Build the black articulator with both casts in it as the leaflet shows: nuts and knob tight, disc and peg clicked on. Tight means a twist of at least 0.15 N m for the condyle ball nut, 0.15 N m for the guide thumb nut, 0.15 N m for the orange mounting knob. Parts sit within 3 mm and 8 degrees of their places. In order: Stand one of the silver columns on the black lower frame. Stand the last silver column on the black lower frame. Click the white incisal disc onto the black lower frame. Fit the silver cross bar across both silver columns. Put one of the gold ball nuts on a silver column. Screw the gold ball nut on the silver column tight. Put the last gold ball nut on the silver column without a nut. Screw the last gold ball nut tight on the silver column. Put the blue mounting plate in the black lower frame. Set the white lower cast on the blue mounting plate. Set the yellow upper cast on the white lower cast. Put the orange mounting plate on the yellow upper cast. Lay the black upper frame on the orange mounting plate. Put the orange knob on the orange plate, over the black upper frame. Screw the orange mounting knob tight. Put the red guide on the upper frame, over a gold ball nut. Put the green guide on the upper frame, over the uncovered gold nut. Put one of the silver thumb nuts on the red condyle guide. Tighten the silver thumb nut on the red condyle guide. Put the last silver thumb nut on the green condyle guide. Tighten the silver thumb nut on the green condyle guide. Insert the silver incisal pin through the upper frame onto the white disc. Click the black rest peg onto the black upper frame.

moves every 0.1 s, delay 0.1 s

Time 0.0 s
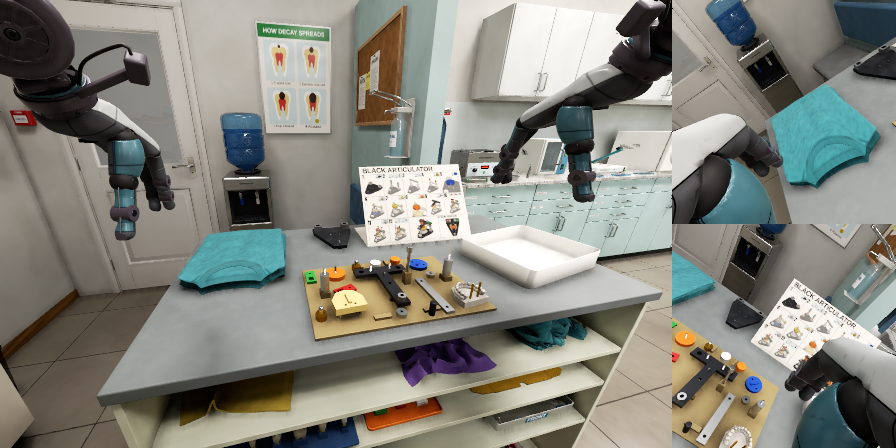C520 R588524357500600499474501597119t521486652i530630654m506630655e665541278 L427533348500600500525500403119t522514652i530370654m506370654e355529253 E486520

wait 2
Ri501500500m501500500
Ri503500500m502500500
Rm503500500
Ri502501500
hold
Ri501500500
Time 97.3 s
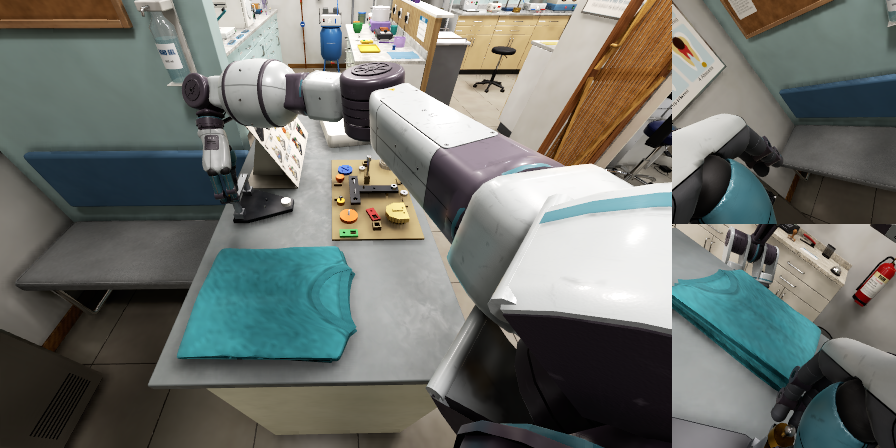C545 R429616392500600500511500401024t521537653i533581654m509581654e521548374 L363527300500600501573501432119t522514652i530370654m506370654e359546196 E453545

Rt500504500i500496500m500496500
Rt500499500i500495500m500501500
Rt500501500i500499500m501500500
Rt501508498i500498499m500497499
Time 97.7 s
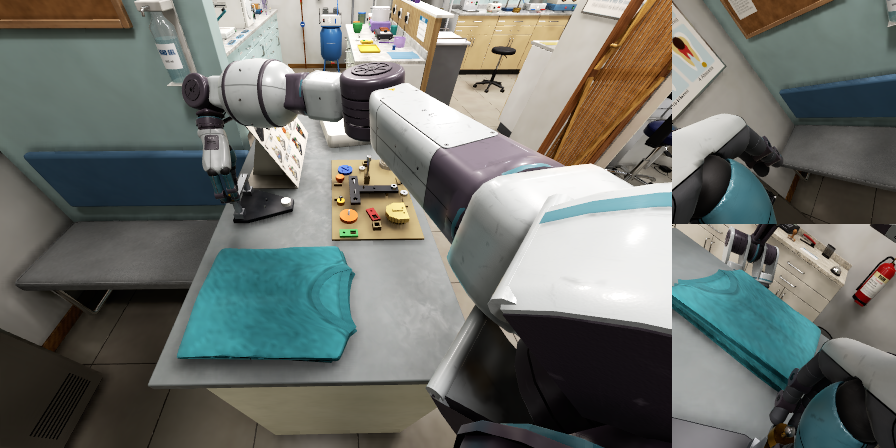C545 R429616392501600500511500401020t521537654i534577655m509579654e521548374 L363527300500600501573501432119t522514652i530370654m506370654e359546197 E453545

Rt502515496i499496498m500494498
R500500500500502500500t501512496
R500500499500511500500t501512497i499495499m499494498
R500500499500522500500e523499505
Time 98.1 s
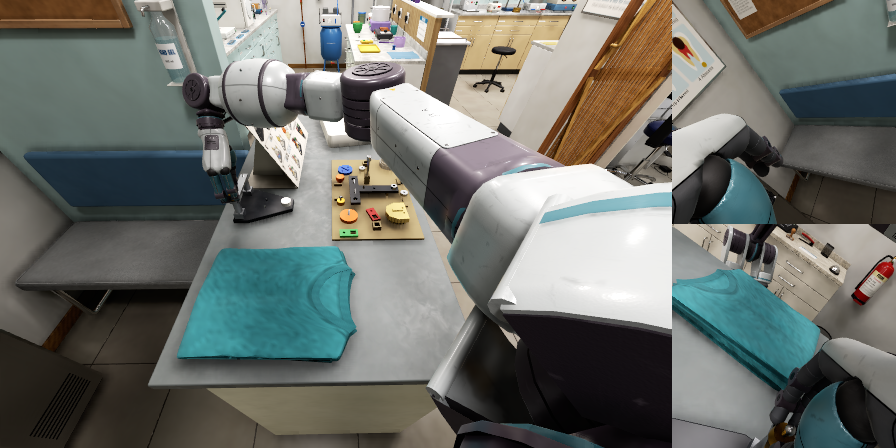C545 R429616392501600500508500400017t521540653i534577654m509579654e521548374 L363527300500600501573500432119t522514652i530370654m506370654e359546197 E453545

R501500500500537500500t501512496i499494498
R502500501500549501500t501514496i499493498m500493498e556497509
R502500500500555501500t502516495i499492498m500492497
R502499500500555502500t502517495i499492498m500491497e565491504
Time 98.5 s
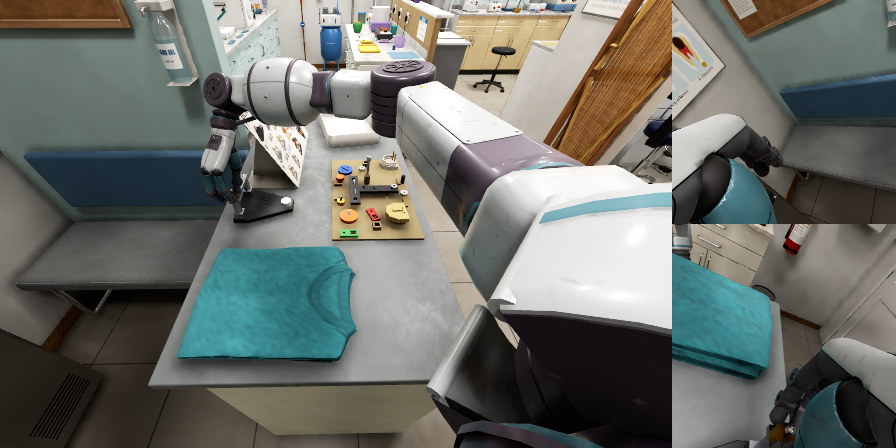C545 R430616392502600500455501411017t521541653i534577654m509578654e535547376 L363527300500600501573500432119t522514652i530370654m506370654e359546196 E453545

R501500499500551502500
R500499500501546502500
R500500499501541502500e537485498
R500499499501536503500
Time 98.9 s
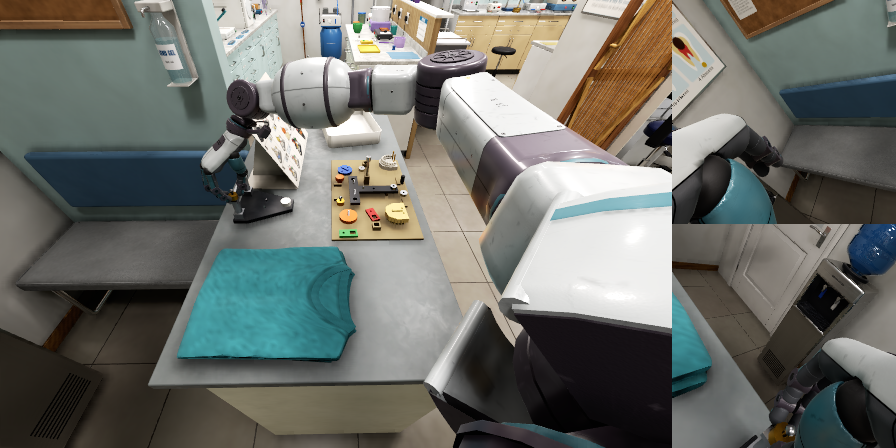C545 R430617392503600500409502459016t521541653i534577654m509578654e556544378 L363527300500600501573501432119t522514652i530370654m506370654e359546197 E453545

R500499499500533502500
R500499499500531502500e513482498
R499499500501531501500
R499499499501530501500e505491499
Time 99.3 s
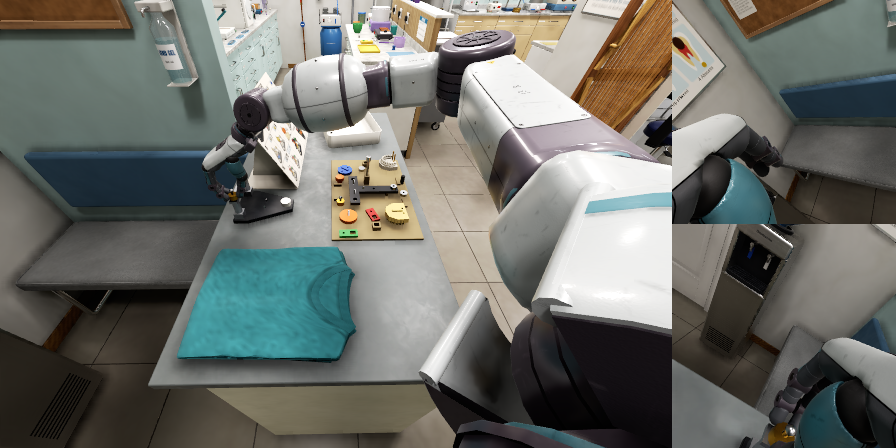C546 R430617392501600499400501504016t521541653i534577654m509578654e564537377 L363527300500600501573500432119t522514652i530370654m506370654e359546196 E453545

R500499499501530500500e504506500
R500499499501531500500
R500499500501534500500
R499498500501536500500
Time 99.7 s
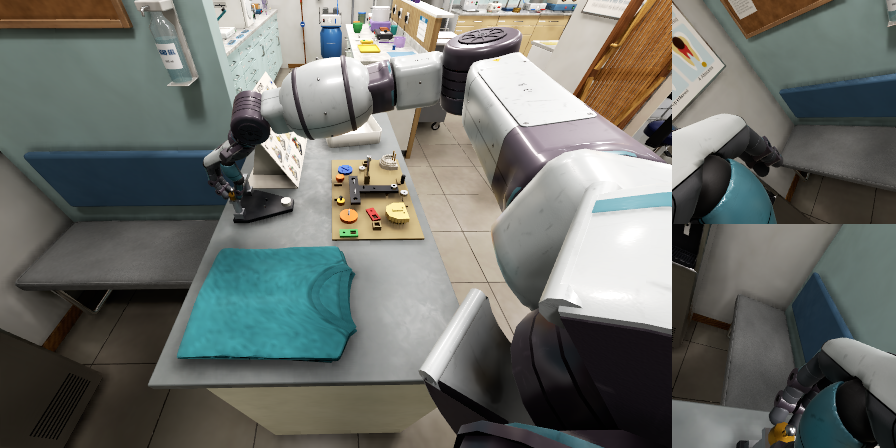C546 R430616391501600499411501545016t521541653i534577654m509578654e566536376 L363527300500600501573500432119t522514652i530370654m506370654e359546196 E453545

R499499500501539500500
R498499499502545500500e470500503
R498499499502551499500
R498499499501554499500e447499501
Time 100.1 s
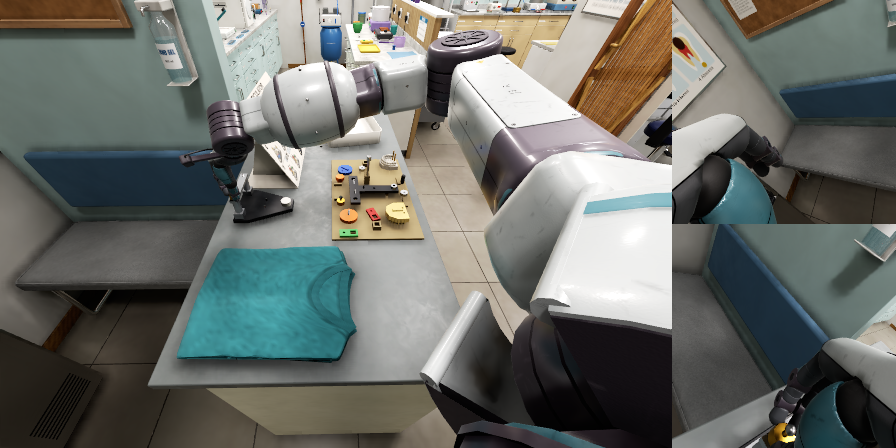C545 R430616391500600499451501587016t521541653i534577654m509578654e559537377 L363526300500600501573501432119t522514652i530370654m506370654e359545197 E453545

R498499500501552499500
R498499500501544498500e451500497
R499500499501532498500
R500499499501517498500
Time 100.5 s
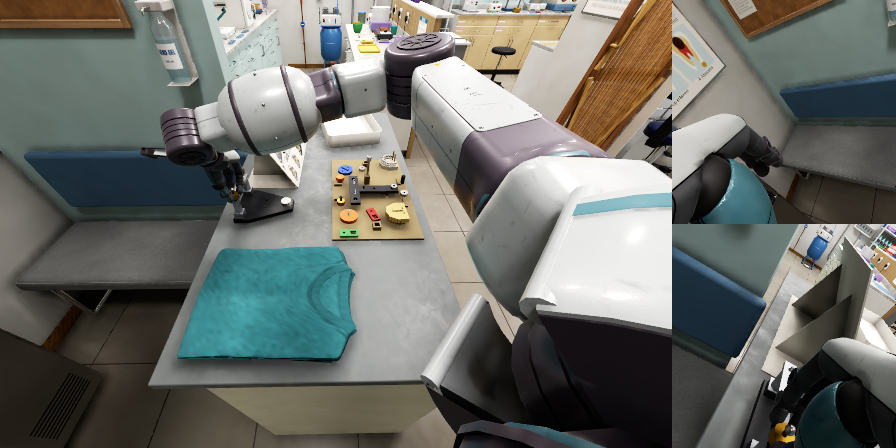C545 R429617391499600499515501599016t521541653i534577654m509578654e541538377 L363527300500600501573500432119t522514652i530370654m506370654e359546197 E453545

hold
hold
hold
hold
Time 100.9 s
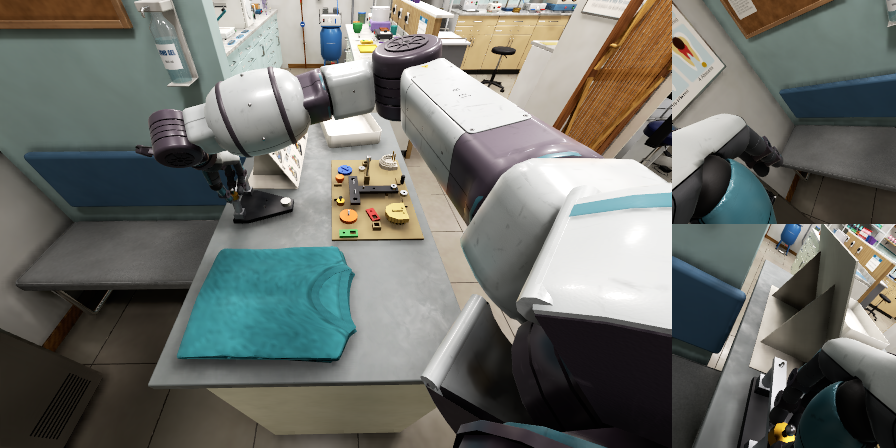C546 R429617391500600500524500597016t521541653i534577654m509578654e535539377 L363527300500600501573501432119t522514652i530370654m506370654e359546196 E453545

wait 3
R500499500
hold
hold
Rt502511497i498494498m500494497
R500498500t501503499i500498499m500498499
R500497500t500499500i500501500m500501500
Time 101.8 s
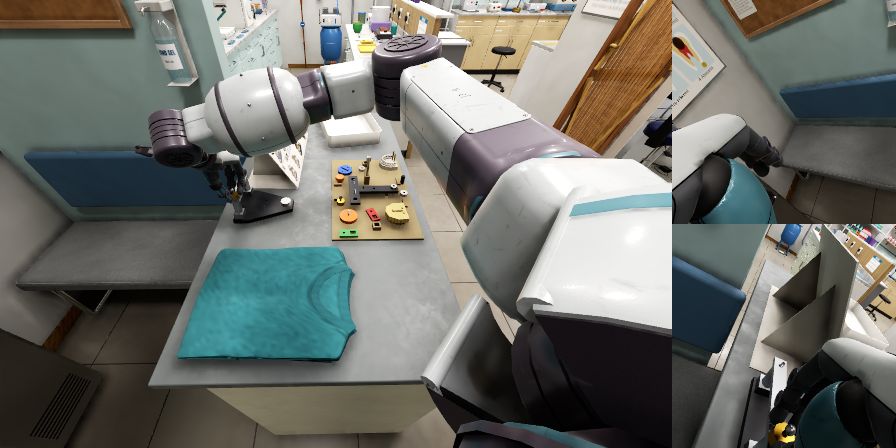C545 R429617391501600500524500597016t521541653i534577654m509578654e535539377 L363527300500600501573501432119t522514652i530370654m506370654e359546196 E453545

R500496500
R500497500i500501500m500501500
R500497500500499501500t500500499i500501500m500501500
R500499500500493500500t500497500i500504500m500504500
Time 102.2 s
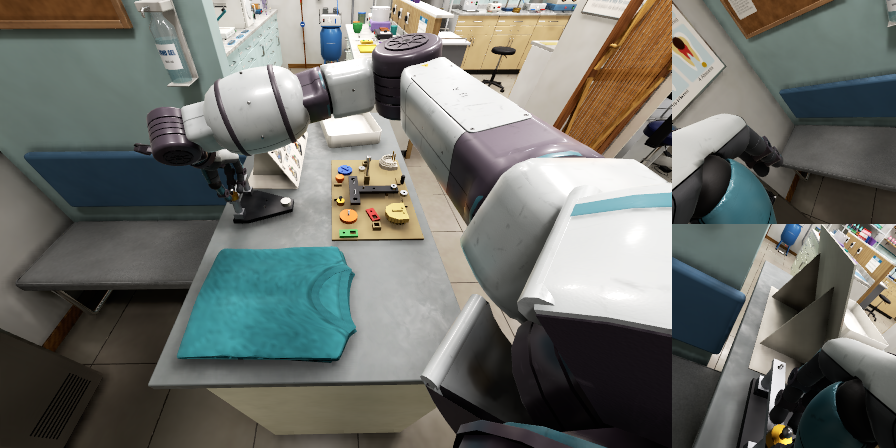C545 R429615391500600500524500597019t521539653i534578654m509579655e535538377 L363527300500600501573501432119t522514652i530370654m506370654e359546196 E453545

R500500501500485500500t500493500i500506500m500506500
R501500501500474500500t500493501m500504500e526496502
R501500500500464500500
R502500500500454501500e547497501
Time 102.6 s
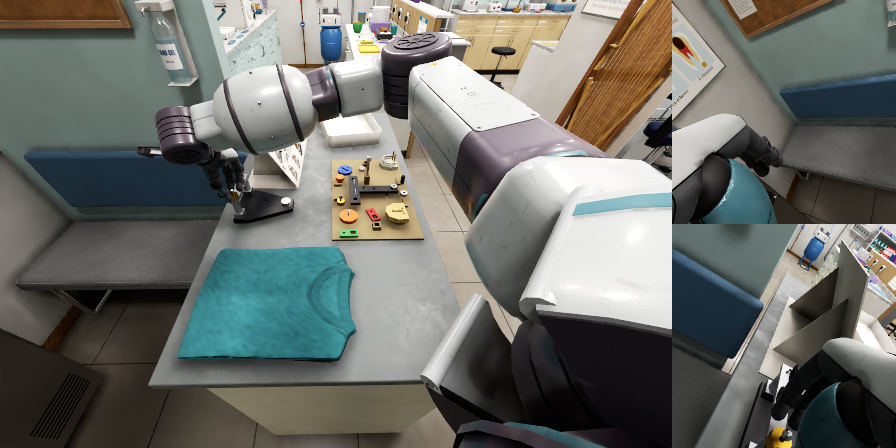C545 R429615391501600500504500600030t521533653i534583654m509585655e541537377 L363527300500600501573500432119t522514652i530370654m506370654e359546196 E453545

R503501500499447501500
R502500501499449501500e548498498
R502500501500455501500e536493497
R500500501499459501500
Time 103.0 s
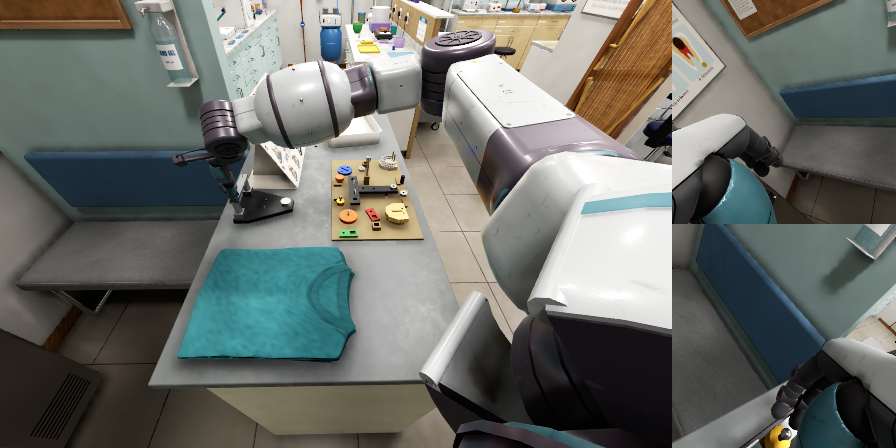C545 R429616392502600500441501581033t521532653i534584654m509585655e558537377 L363527300500600501573501432119t522514652i530370654m506370654e359546196 E453545

R500501500499463501500
R500501501499467501500
R501501501499469501500e508500499
R501500502498469501500
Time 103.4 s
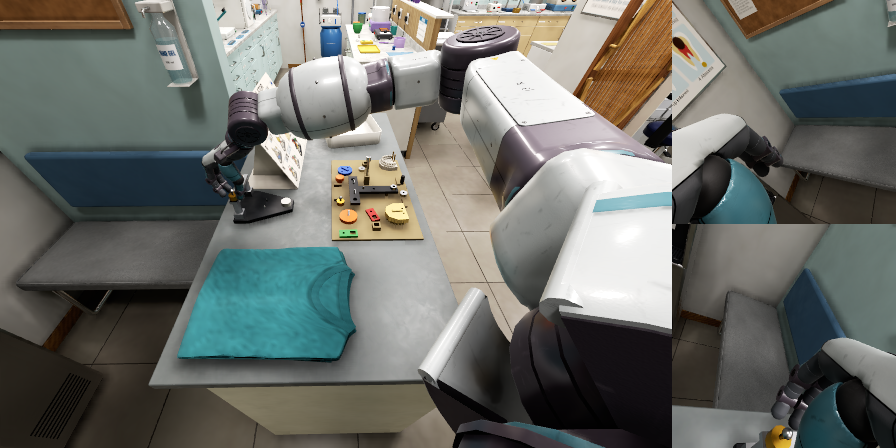C545 R430616392502600501408501540033t521532653i534584654m509585655e566536377 L363527300500600501573501432119t522514652i530370654m506370654e359546196 E453545

R500500502499469501500
R499500501499470501500e495521502
R500500500499470500500
R501502501499467500500
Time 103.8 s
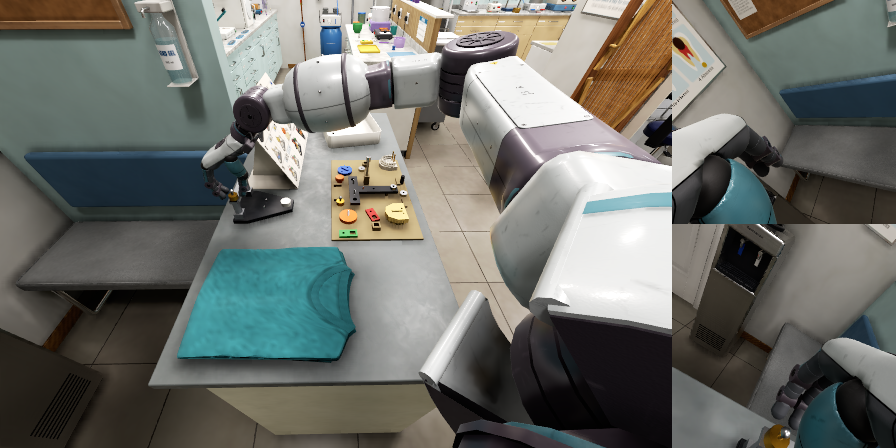C545 R429615392500600501400500499033t521532653i534584654m509585655e566539377 L363527300500600501573501432119t522514652i530370654m506370654e359546197 E453545

R500499501499463500500
R499501500499460499500
R499501500499456499500e456513502
R498501500499450499500
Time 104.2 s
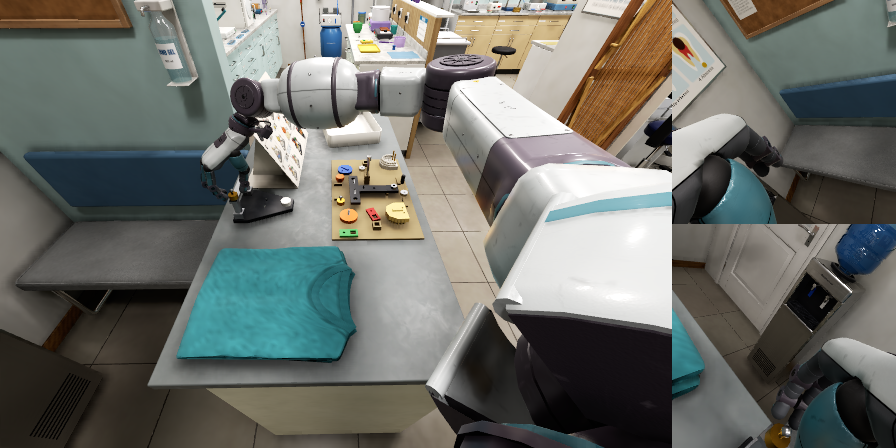C545 R430615392500600501413500451033t521532653i534584654m509585655e558546377 L363526300500600501573501432119t522514652i530370654m506370654e359546197 E453545

R498501500499445499500e436507497
R498502499500442498500
R498500499500447498500e435499491
R498500499500458498500
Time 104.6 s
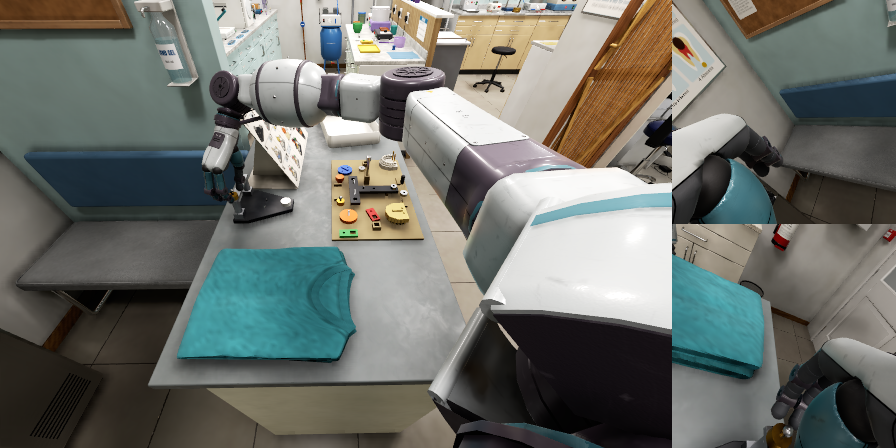C546 R430615393498600500468500405033t521532653i534584654m509585655e536550376 L363527300500600501573501432119t522514652i530370654m506370654e359546196 E453545

R499499500500473497500
R500500499500487498500
hold
hold
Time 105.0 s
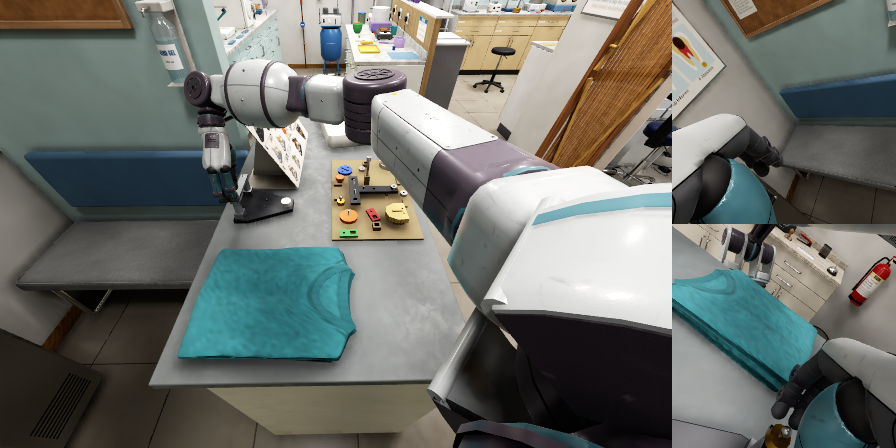C545 R429615392499600499510499401033t521532653i534584654m509585655e522550374 L363527300500600501573500432119t522514652i530370654m506370654e359546197 E453545

hold
hold
hold
R500501500
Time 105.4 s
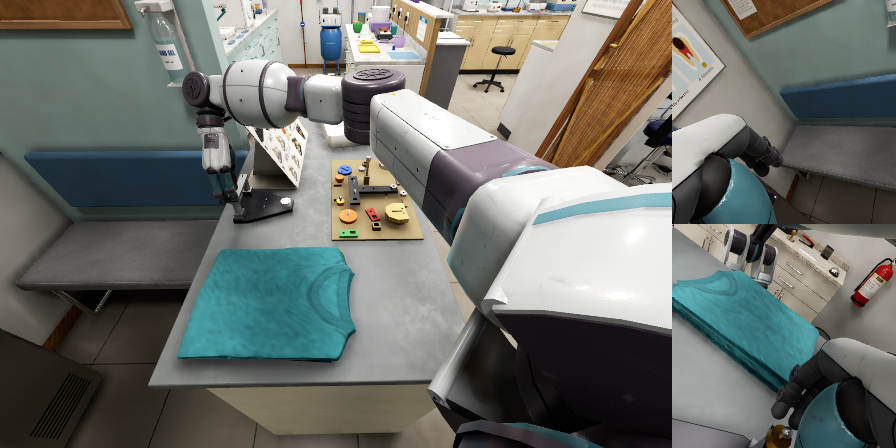C545 R429615392499600499510500401033t521532653i534584654m509585655e521550374 L363527300500600501573501432119t522514652i530370654m506370654e359546196 E453545

hold
hold
hold
hold
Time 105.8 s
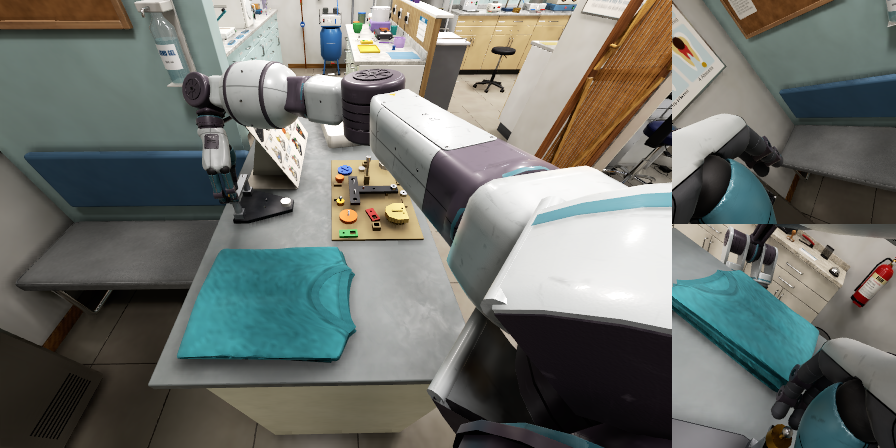C545 R429616392500600499510500401033t521532653i534584654m509585655e521550374 L363527300500600501573501432119t522514652i530370654m506370654e359546196 E453545

R500503499501500499500
R500505499t500504500i499499500m500498500
Rt500507500i499495500m500495500
Rm500495500
Rt500505500i500495500m500495500
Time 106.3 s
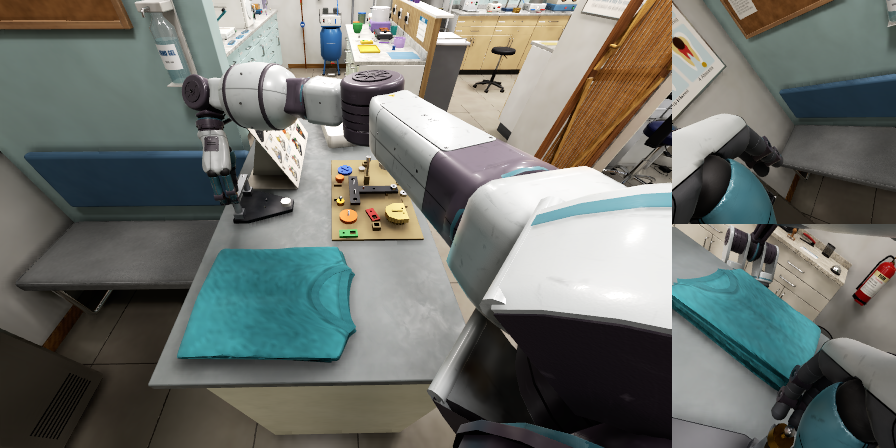C545 R429617392501600500510500401027t521535653i533583655m509583655e521550374 L363527300500600501573501432119t522514652i530370654m506370654e359546196 E453545

Rt500505500i500495500m500495500
Rt500500499i500495500m500495500
Rt500504499i500499500m500498499
Rt501512497i499497499m500496498
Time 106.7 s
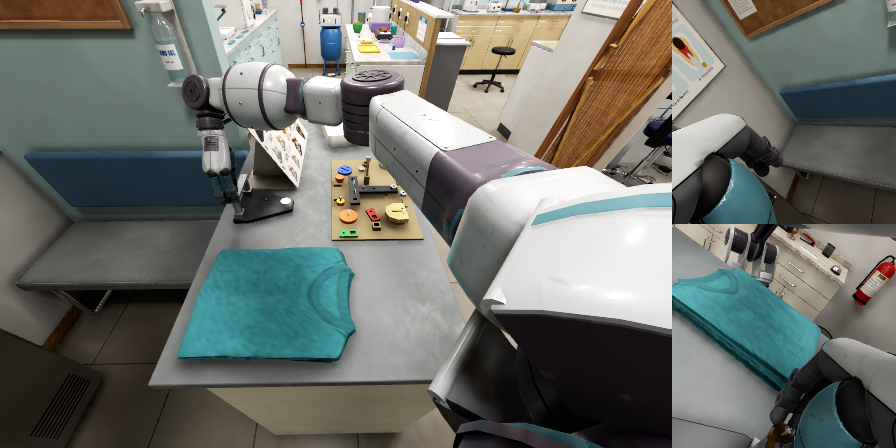C545 R429617392500600500510500401019t521538654i534577655m509577655e521550374 L363527300500600501573501432119t522514652i530370654m506370654e359546196 E453545

Rt502520495i499494498m499494497
Rt502520494i499492497m499492496
R500500500500502500500t502520494i499490497m499490496
R500500500500511500500t502519494
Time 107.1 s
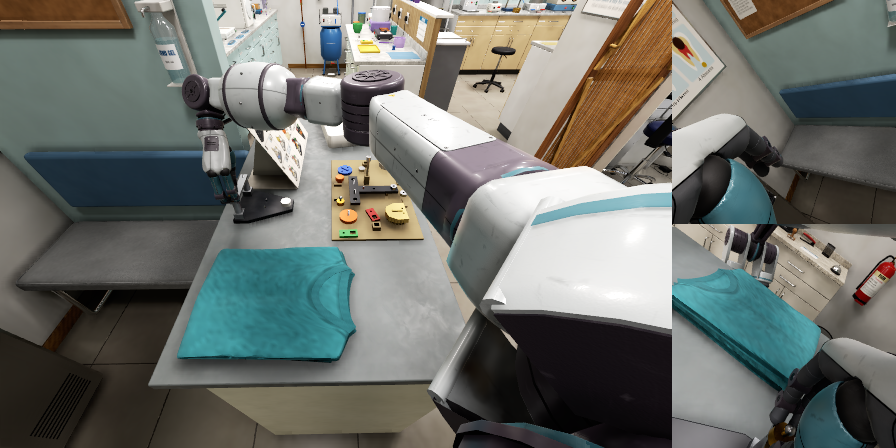C545 R429617392500600500510500401016t521541653i534577655m509577654e521550374 L363527300500600501573501432119t522514652i530370654m506370654e359546196 E453545

R501500500500522500500e525499505
R502500500500537501500
R502500500500549501500e558498509
R502500500500555502500
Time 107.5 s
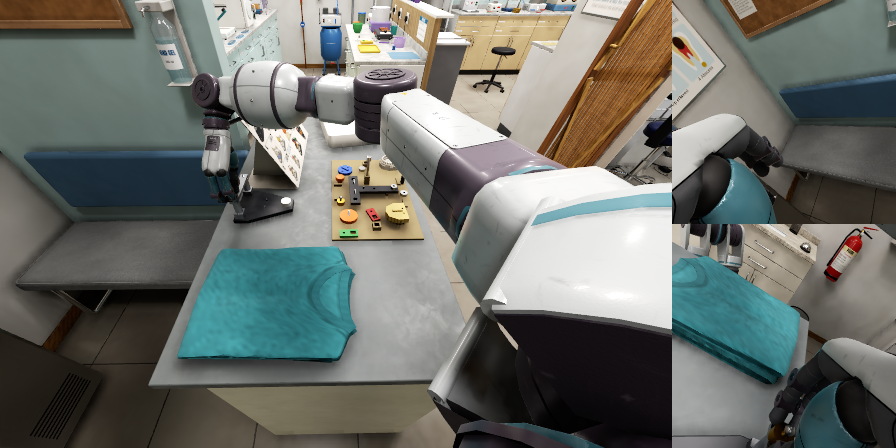C545 R429617392501600501482501402016t521541653i534577655m508577654e530550376 L363527300500600501573500432119t522514652i530370654m506370654e359546197 E453545

R501500500500555502500e564493504
R501500499500551502500
R501499499500546503500
R500499499500541503500e539486498
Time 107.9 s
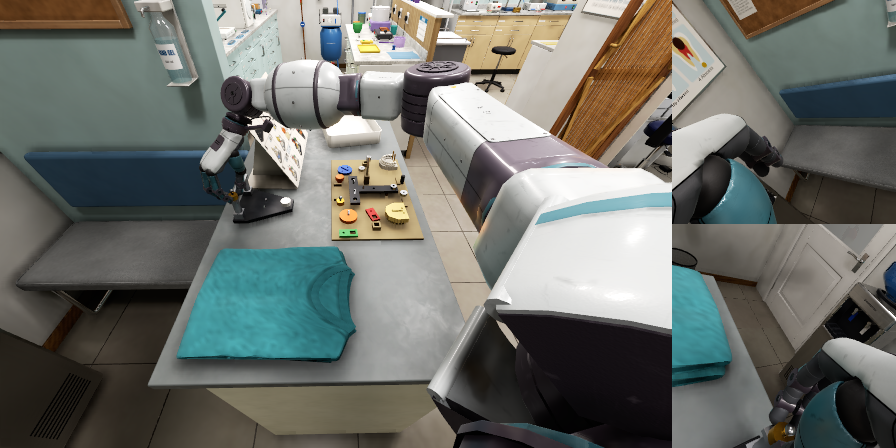C545 R429617392503600501420503440016t521541653i534577655m508577654e552547378 L363527300500600501573501432119t522514652i530370654m506370654e359546197 E453545

R500499499500537503500
R500499499501533502500
R500499499501532502500
R499499499500531501500e510485498
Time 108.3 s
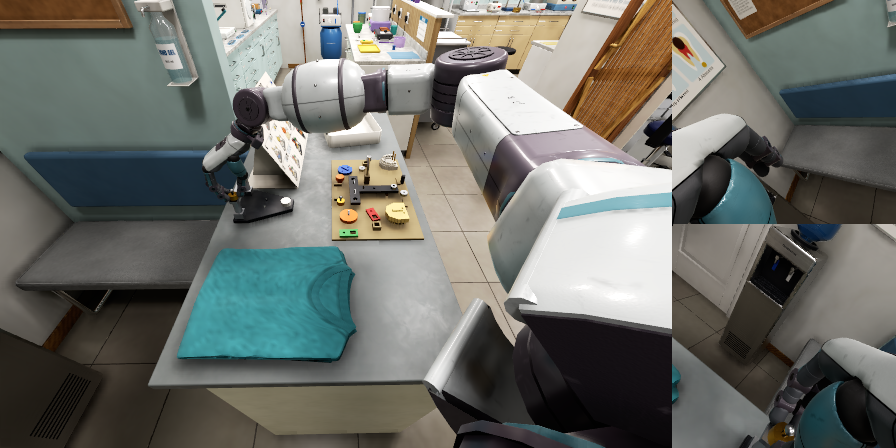C545 R430617392501600500401501489016t521541653i534577655m508577654e564542377 L363527300500600501573500432119t522514652i530370654m506370654e359546196 E453545

R500499499500531501500e506492499
R499499499501531501500
R500501499501532500500
R499498500501534500500
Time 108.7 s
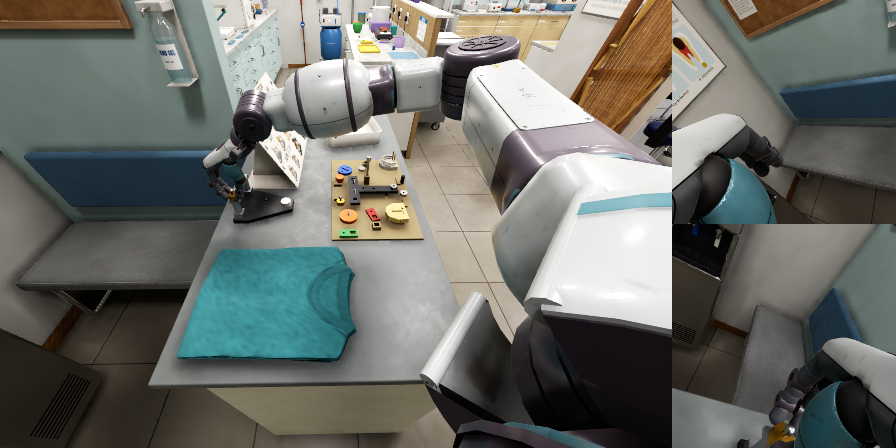C545 R430617392501600499405501532016t521541653i534577655m508577654e567539377 L363527300500600501573500432119t522514652i530370654m506370654e359546197 E453545

R499499500501537500500
R499499500502541500500e477500502
R498499499502546500500
R498499499501551500500e454499502
